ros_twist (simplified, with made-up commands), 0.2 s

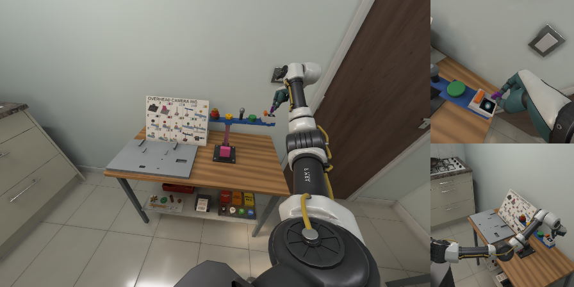R 409 -774 327, 9 7 -99, 73 -69 1, 0, tips 17 39 123, 17 58 124, 6 45 63, -10 43 56, -22 41 51. Base. Head -41 36. Camera 93 -64 645, 56 -53 -63, -66 -75 5

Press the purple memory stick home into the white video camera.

twist: {linear: {x: 0.000, y: 0.000, z: 0.000}, angular: {x: 0.00, y: 0.00, z: 0.00}}
gripper: {position: 0.000}
thumb: {thumb_x: -0.010, thumb_y: -0.050, thumb_z: 0.014}
index: {index_x: -0.004, index_y: 0.046, index_z: 0.013}
middle: {middle_x: 0.000, middle_y: 0.000, middle_z: 0.000}
ring: {ring_x: 0.000, ring_y: 0.000, ring_z: 0.000}
little: {little_x: 0.000, little_y: 0.000, little_z: 0.000}
cmd_vel: {linear: {x: 0.000, y: 0.000}, angular: {z: 0.00}}
head: {pan: 0.00, tilt: 0.00}
